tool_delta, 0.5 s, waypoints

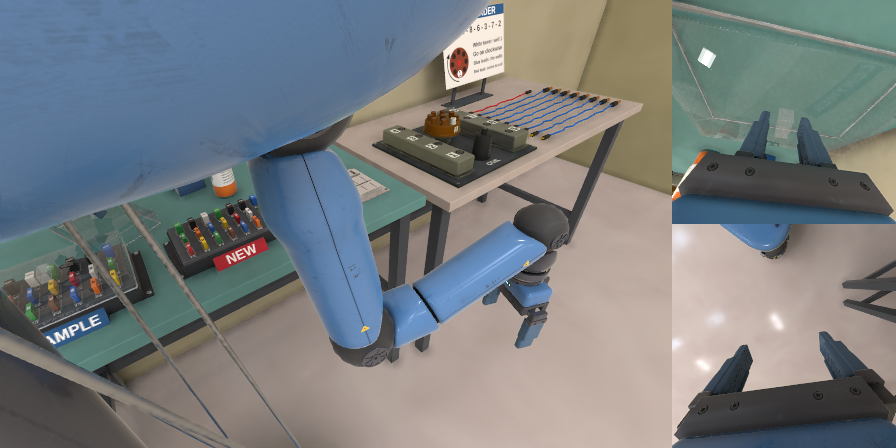R 295 568 430, 0 100 0, -24 0 97, 94. L -761 550 865, 19 92 33, -87 0 50, 40. Base. Camera 614, -4 60 80, 100 6 0

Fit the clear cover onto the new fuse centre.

R500500500 L500500497500499500470 B500500500
